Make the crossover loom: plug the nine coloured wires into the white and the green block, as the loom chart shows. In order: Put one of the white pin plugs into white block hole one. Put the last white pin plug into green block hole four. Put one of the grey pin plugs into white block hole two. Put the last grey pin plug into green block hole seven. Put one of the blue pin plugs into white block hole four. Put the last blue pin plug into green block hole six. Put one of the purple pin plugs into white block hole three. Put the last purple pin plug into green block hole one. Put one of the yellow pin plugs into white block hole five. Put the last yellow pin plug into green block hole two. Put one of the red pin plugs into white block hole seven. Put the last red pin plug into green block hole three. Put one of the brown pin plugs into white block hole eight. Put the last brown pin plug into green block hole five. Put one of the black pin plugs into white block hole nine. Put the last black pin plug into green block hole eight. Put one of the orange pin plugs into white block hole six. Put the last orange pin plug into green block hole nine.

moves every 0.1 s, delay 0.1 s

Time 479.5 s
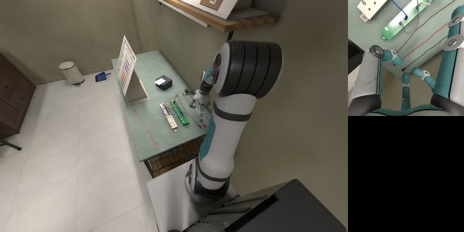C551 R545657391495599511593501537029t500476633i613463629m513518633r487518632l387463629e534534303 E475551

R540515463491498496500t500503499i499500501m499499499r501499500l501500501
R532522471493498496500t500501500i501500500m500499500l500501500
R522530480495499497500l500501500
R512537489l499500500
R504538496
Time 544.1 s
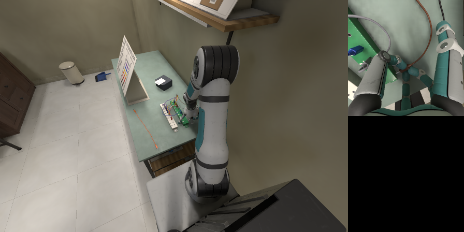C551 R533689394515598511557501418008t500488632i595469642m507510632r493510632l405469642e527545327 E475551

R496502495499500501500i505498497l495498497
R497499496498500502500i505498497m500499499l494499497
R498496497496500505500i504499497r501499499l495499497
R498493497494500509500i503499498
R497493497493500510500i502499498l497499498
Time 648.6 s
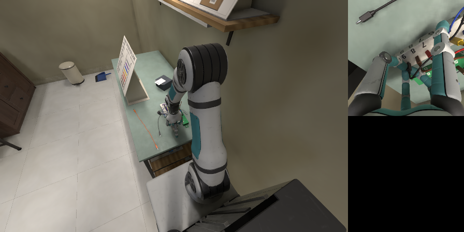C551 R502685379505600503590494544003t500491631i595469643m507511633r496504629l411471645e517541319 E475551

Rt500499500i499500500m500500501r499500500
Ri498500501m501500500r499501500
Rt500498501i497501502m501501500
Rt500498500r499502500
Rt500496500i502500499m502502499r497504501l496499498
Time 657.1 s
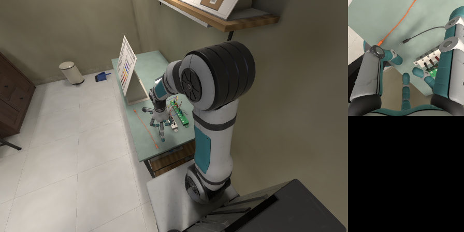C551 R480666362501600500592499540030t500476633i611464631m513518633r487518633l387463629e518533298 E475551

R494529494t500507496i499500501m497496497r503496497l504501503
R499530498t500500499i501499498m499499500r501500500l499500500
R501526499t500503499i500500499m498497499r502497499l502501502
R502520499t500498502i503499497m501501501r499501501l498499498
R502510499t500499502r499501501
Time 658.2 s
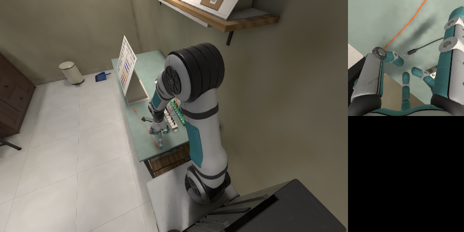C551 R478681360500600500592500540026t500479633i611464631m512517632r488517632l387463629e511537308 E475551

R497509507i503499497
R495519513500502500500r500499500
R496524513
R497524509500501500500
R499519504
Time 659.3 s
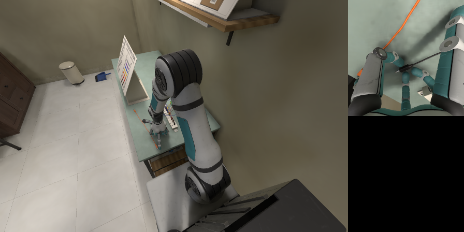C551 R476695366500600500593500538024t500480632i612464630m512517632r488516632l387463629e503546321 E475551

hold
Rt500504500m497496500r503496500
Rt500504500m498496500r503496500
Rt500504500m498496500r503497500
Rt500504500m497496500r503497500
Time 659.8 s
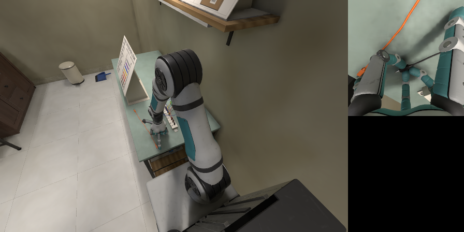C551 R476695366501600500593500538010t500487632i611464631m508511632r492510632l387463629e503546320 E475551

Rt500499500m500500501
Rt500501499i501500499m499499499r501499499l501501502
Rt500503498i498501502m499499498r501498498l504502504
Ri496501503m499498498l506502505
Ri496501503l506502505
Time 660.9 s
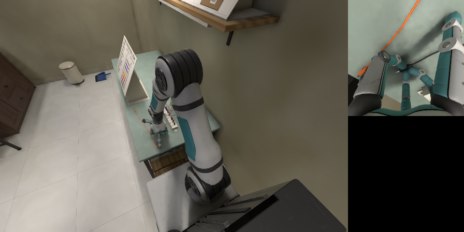C551 R476693366500600500592500539008t500488632i604466637m508511632r493510632l397467638e505544319 E475551

R501478498500480500500l501500501
R500480497500466500500i499500501
R500483497500459500500i498501501
R501486498500457500500
R504489499500457500500
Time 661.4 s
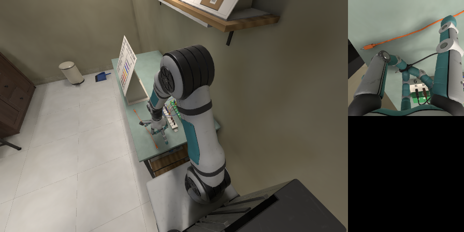C551 R475683365500600500552500585008t500488632i600468639m508511632r493509632l398467639e508540312 E475551

R506492499499457500500i496501502
R507495499499457500500
R508496500500458501500i495501503
R512497502500462503500
R515498504499467505500
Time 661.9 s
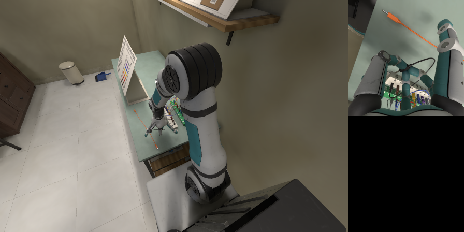C551 R479680365498600499475500597008t500488632i595469642m508511632r493509632l399467639e512538310 E475551

R515498504498477506500
R514499504497486506500
R516502506496489507500
R518506507495489508500
R514512505496493506500
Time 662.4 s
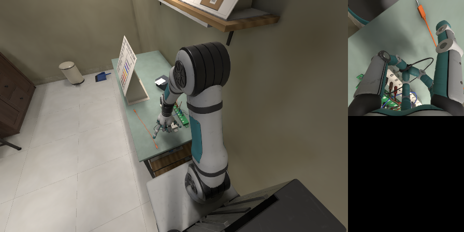C551 R487682368486599491446501584008t500488632i594469643m508511632r493509632l399467639e517539315 E475551

R506516502499497502500
R502511500
hold
hold
hold
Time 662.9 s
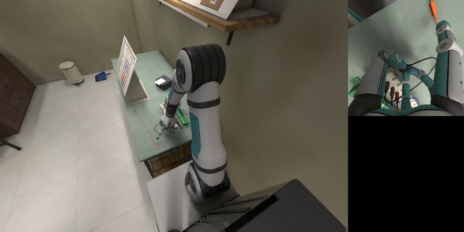C551 R489686368485598489444500583008t500488632i594469643m508511632r493509632l399467639e516541319 E475551

R500500499
hold
hold
R502505502500500501500
R504509505r500497498
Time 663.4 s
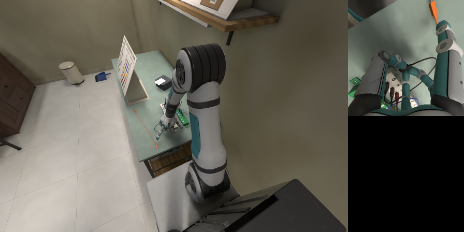C551 R489687369484598489444500583008t500488632i594469643m508511632r493509632l399467639e516542321 E475551

R506507505i502500499m500498499l498500498
R506501504501500499500t500502499i503499498m500499500r500498499l497499498
R505498502503500497500i505499497l495500497
R504496502505500494500i505498497m499499499r501499499l494499496
R505493501506500491500i505498497
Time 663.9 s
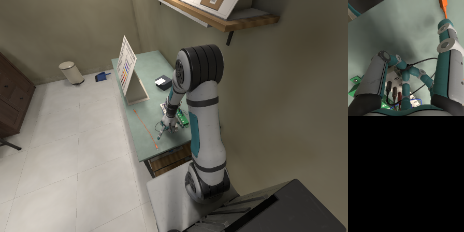C551 R491688371490599493444500583009t500488633i599468640m508511633r493510633l396466637e516542321 E475551

R505492501507500489500i504499497l497499498
R506493502508500488500t500501499i503499498
R506494503508500488500i502499498l498499498
R507496503508500489500i502499498
R507497502508500489500
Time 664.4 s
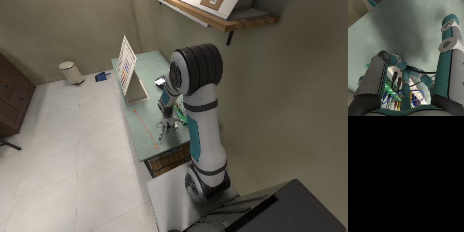C551 R495685373512599508444500583008t500489632i603466637m508511632r493509632l393465634e512540315 E475551

R507498502507500490500l501500501
R506498503506500491500i501500499l502501501
R504499502504500494500l501500500
hold
Ri501500500l499500500
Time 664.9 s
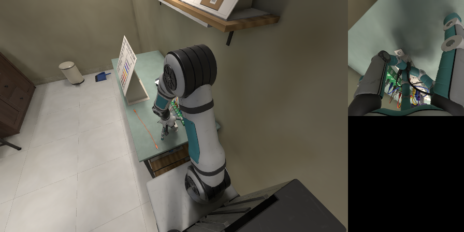C551 R497685374525596516444500583008t500489632i605466635m508511632r493509632l394465635e509540315 E475551

Rl500500501
R501499499
R501498499t500502499r501499499l499500499
R498494498t500504497i498500501m497496497r503497497
R496487496t500507495i496501503m496494495r504495495l501500500
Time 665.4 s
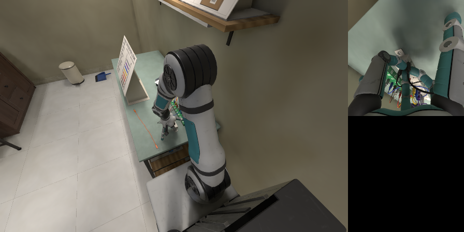C551 R497684374525596516444500583006t500490631i605466636m508511632r494508631l394466636e510540314 E475551

R498477497499500502500t500508494i494502504m495493494r505494495l502501502
R500469499497500504500i494502504l503501502
R502462500494500509500i494502504r503497498l502501501
R503458501491500513500i493502504m495492494l502501501
R504456502491501513500i494502504r503498498l505502503
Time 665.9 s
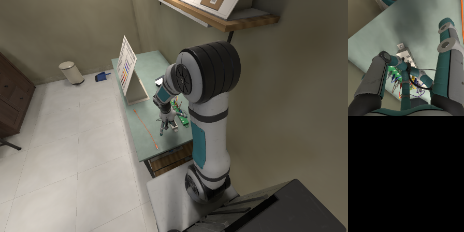C551 R496666373512599508444500583003t500491631i596469642m507511632r496504629l400467639e519534302 E475551

R504457503493503511500i495502503r503498498l506502504
R506457504495505507500
R508457505497507504500l504501502
R509457507498509502500
R510459508499512500500
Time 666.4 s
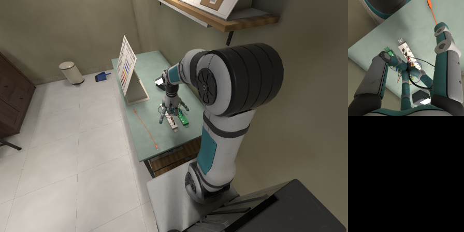C551 R498642376500600500453500588003t500491631i592470644m507511632r496504629l407470643e526531291 E475551

R511464510500521500500i499500500l503501501
R513470512500531500500
R513482512500538500500t500508494i499500500l503501501
R512495512500542499500i498501501
R512501512500544499500
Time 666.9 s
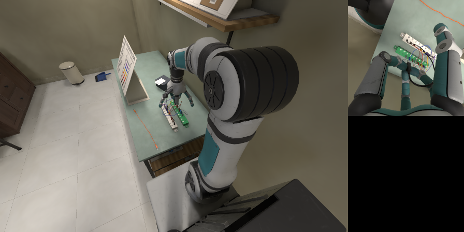C551 R505630382500600500512500599003t500491631i590471645m507511633r496504629l411471645e527530290 E475551

R512502512500544500500
R512504511500543500500
R513507512501542500500
R516519512501536501500
R518530511501527501500
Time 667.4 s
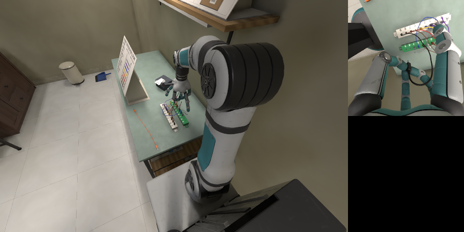C551 R512635389499600500580501560003t500491632i589471646m507511633r496504629l411471645e527532297 E475551

R518536510501517501500
R516538509501510501500
R513537506501506501500
R510536504501504501500
R507534502
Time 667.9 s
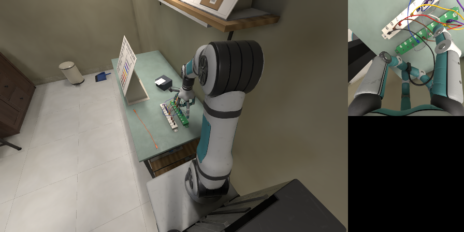C551 R519656394497600501591502542003t500491632i589471646m507511633r496504629l411471645e527536309 E475551

R505532501501501500500
R502531500
R501530499t500507495m495492494
R501525499t500505496m496493495r502499499
R501519499
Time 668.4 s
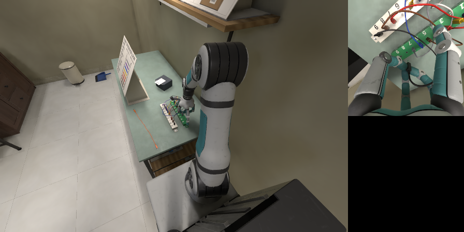C551 R520673394498600501591502542003t500491632i589471646m507511633r496504629l411471645e527540319 E475551

R500510499
hold
hold
R501499499
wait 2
R497505499499496496500
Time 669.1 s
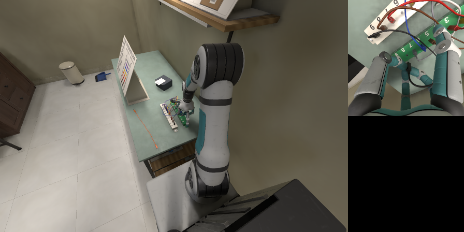C551 R520676394498600501591502542003t500491632i589471646m507511633r496504630l411471645e527541321 E475551

R494511499498492493500
R495512500498493493500
R499509499499496495500
R502506498499498498500
R503504499
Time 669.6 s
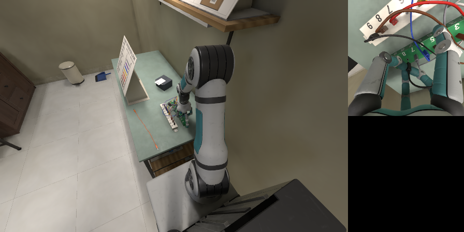C551 R519681394507600499586494550003t500491632i589471646m507511633r496504630l411471645e524544326 E475551

R504503499
R503503499
R502503499
R501504499
R501504500
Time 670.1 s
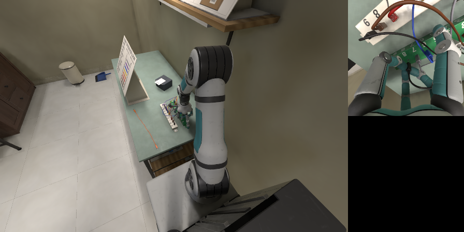C551 R520683394507600498586495551003t500491632i589471646m507511633r496504630l411471645e524545327 E475551

R500504500
R500504499t500506495
Rt500507495m495491494r503498498
Rt500508494m495490493r503497497
hold
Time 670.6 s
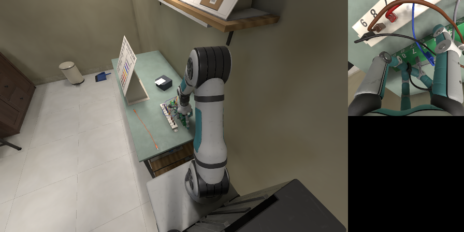C551 R520685394507600499586494550003t500491631i589471646m507512633r496504630l411471645e524546328 E475551

hold
R501502499
R501504499
hold
hold
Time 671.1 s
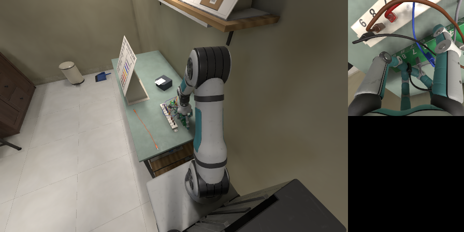C551 R520685394507600499586494550003t500491631i589471646m506512633r495504629l411471645e524546329 E475551

Rt500507495i501500499m495490493
Rt500504497i507498496m497493495r502501499l494498497
Rt500497500i515495491m501498498r498506502l484495491
Rt500492502i516494490m503501500r495510503l482494489
Rt500492502i513495491m504502500r494509503l485495489
Rt500494502i510497492m504503501r496505502l491497492
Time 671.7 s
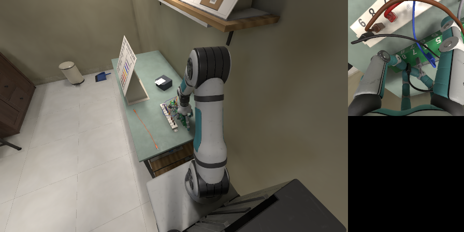C551 R520686394507600498586495550014t500485632i605466636m509513632r492512632l393465634e524546329 E475551

Rt500498500i508498493m502501500l494498495
hold
R500498500i503499498
R500491501501500502500
R500484502501500504500
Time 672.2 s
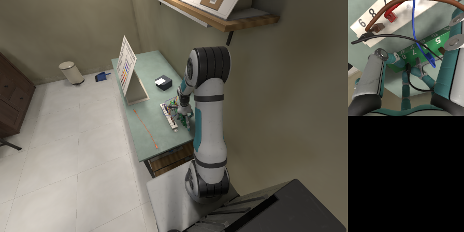C551 R520684394506600499586495551018t500483632i613463629m510514632r490513633l387463629e524546327 E475551

R501482502501500505500
R501485502501500504500
R500491501500500503500
hold
hold
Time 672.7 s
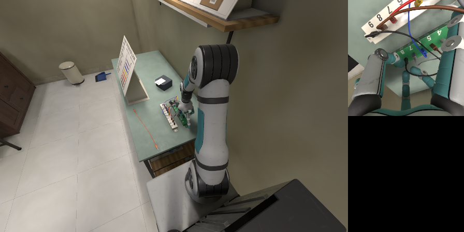C551 R519678395500600500586500551018t500483632i613463629m511514632r490513633l387463629e526543324 E475551

hold
R501499499t500502500m499499500r501499500
Rt500505500m497497500r503496500
Rm497497500
Rt500505500m497496500r503496500
Rt500505500m497496500r503496500
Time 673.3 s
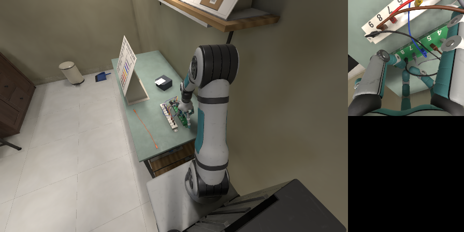C551 R519678395500600500586500551010t500487632i613463629m508511632r492510633l387463629e526543324 E475551

Rt500505500m497496500r503496500
Rt500505500m497496500r504495500
Rt500505500m496495500r505495501
Rt500505500m495495501r505495500
Rm495494500r505495499
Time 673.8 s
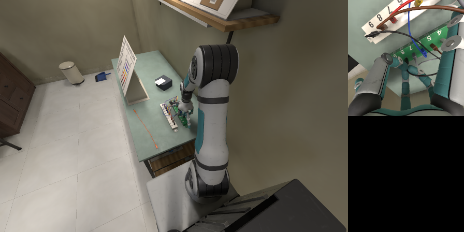C551 R519678395500600500586500551000t500493634i613463629m506506635r495505635l387463629e526543324 E475551

Rt500503497m496497497r504497497
Rt500505495i498501502m495496496r505496496l503501503
Ri496501503l505502504
Ri496501504
Ri496501504l504501503
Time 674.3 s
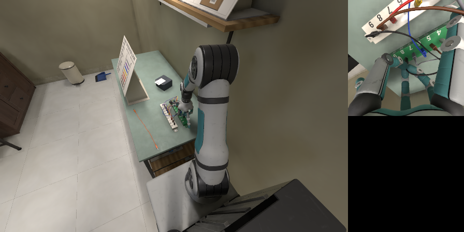C551 R519678395500600500586500551000t500493635i609465632m506505636r495504636l391465633e526543324 E475551

Ri495502504l505502504
Ri498501502
Rt500507495i501500499m494495496r505496496l504501503
R501503499t500512490i503499497m491491491r509491491
R501506499t500518483i501499499m487486485r513486485l504501503
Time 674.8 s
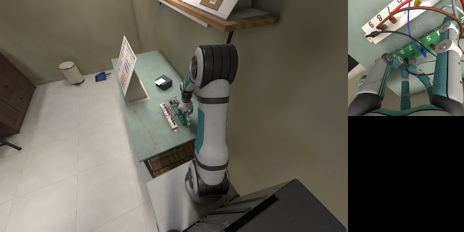C551 R519678395500600500586500551000t500493635i604466637m506505635r495504636l397467637e526543324 E475551

R501508499t500521479i499500501m486483481r515483481l506502504
R500510499i499500501m486484482l506502504
R500511498i498501501l507502504
R500511499l506502503
R500510499i498501501l505502503
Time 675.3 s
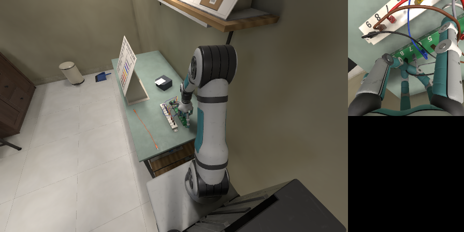C551 R519680396500600500586500551000t500494633i601467639m505504634r494503635l405469642e526544326 E475551

Ri495502503l505502502
Ri494502504
Ri494502503
Ri496501502
hold
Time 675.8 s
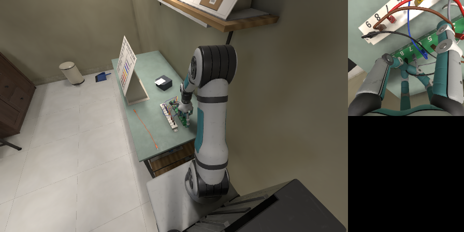C551 R519680396500600500586500551000t500494633i594470643m505504634r494503635l411471645e526544326 E475551

Ri497501501
hold
Ri497501501
R500509499t500518483i499500500m487486486r514486484l499499500
R500506499t500504496i509497496m497499499r504500498l492497496
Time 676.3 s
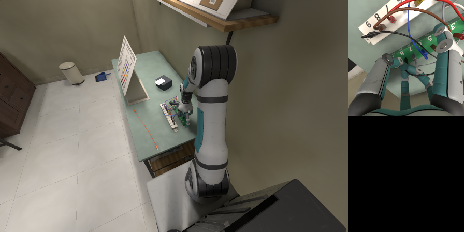C551 R519680396500600500586500551000t500494633i589471645m505504634r494503635l411471645e526544326 E475551

R500503499t500479510i516495491m513521511r489521509l483494490
R500501499t500468512i520493486m521532513r483528511l483495489
R501499499t500463512i515495488m523535513r483526510l488496491
R501495500t500479504m513519504r487519504l491497492
R501495500t500492501m505507501l494498495
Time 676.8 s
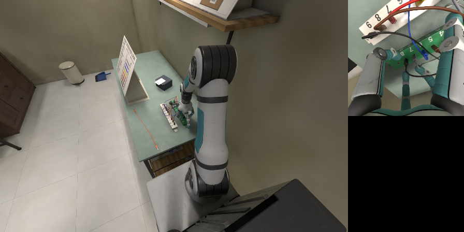C551 R519680395500600499586500551062t500460646i610464631m525534647r479529646l392465633e526544325 E475551

R501496499m500501500
R500496499
R500496499t500499500
R501496499m500499500
R501496499
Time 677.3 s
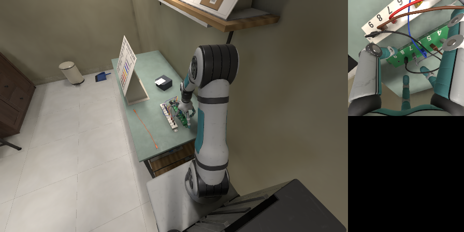C551 R519678395500600500586500551074t500456646i612463630m526537647r474537647l387463629e526543324 E475551

R500496500i502500499
R500497500
R501497499i501500499
R501496499
R500496500i502500498
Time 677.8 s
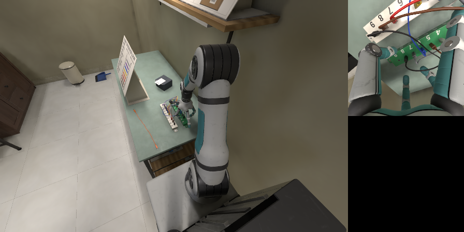C551 R520677395500600500586500551074t500455646i612464630m527536647r474537647l387463629e526542323 E475551

Ri503499497
Ri504499496
R501499499
hold
Ri502499497
Ri502499496
R501498499i503499496
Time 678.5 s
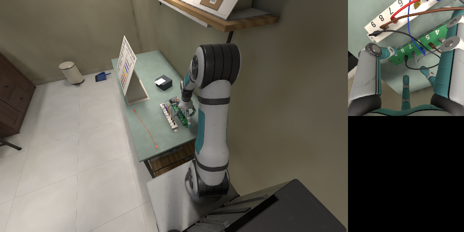C551 R519676395500600500586500551074t500455646i612463630m527536647r474537647l387463629e526542323 E475551

R501494499i502499497
R500491499
R500490499i503499496
R500489500
R501489500i505499494
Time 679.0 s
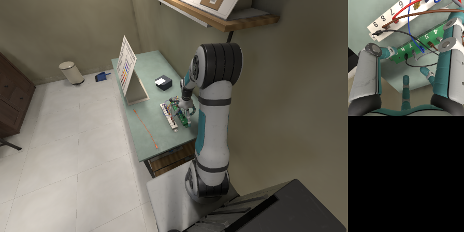C551 R519672395500600500586500551074t500455646i610464632m527536647r474537647l387463629e526541320 E475551

R501489500i505499494
R501490499i506499493
R500490499i506499492
R500489499i506499492
R501487500i507498491
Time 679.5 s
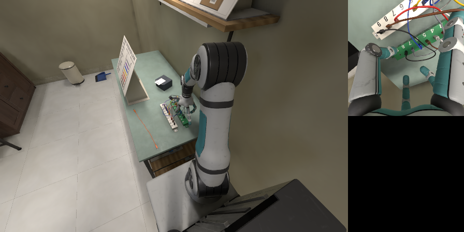C551 R519667395500600500586500551074t500455646i612464630m527536647r474537647l387463629e526539317 E475551

R501483500i507498490
R501479499i507498489
R500477499i507498489
R500477500i507498490
R500479500i506498490
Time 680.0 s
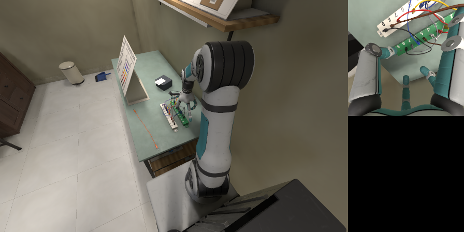C551 R519656395500600500586500551074t500455646i616463626m527536647r474537647l387463629e527536311 E475551

R501483500i506498490
Ri507498489
Ri508498488
Ri509498487
R500498500i509498486
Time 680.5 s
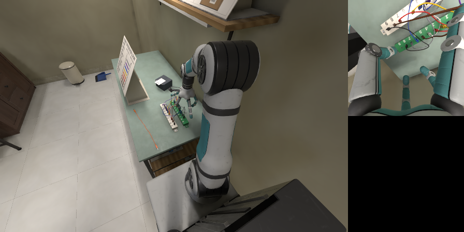C551 R519651395501600499586500551074t500455646i615462627m527536647r474537647l387463629e527536309 E475551

Ri509499487
Ri509499487
R500498499t500502498i505500494m499499499r501499500
R494500491t500506494i500501500m497496495r503496496
R485504480t500509491i498501502m495493491r505493492
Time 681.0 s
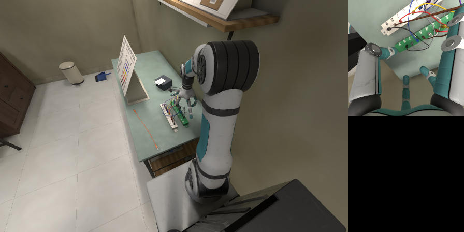C551 R518651393501600499586500551069t500458644i614463628m525535645r475535646l387463629e527535308 E475551

R476508467501501501500t500510489m494492489r506492489
R469511458501501501500t500510492m494492491r506492490
R466512453501501501500t500508496m494492495r506492494
R465512452t500506499m494491498r506492497
R465512452500501501500t500503500m496495499r503495499
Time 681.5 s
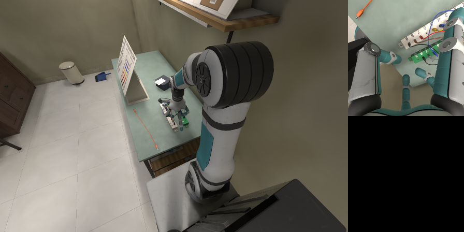C551 R501657371500600501587499550038t500473633i610464631m516522633r484522633l387463629e525531295 E475551

R465512452t500503499m497495499r503495499
R465513451t500504500r502497500
R466513452t500503499m499499499r500500499
R467515455500501501500t500506497i500500499m497497497r502497497l502501502
R470519459t500502500i502499498m499500500r501499500l501500500
